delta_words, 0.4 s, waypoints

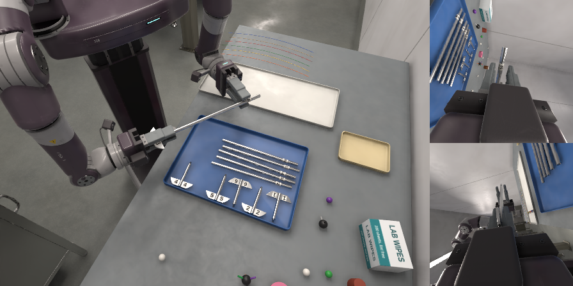R -119 548 401, 88 0 48, -3 100 6, 9. L 79 545 518, 48 3 -87, 1 -100 -3, 26. Base. Camera 717, 0 83 56, 100 0 0

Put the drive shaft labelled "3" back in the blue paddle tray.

R right 0 tipaway 0 close 9 L right 0 tipnear 1 open 20 B500500500
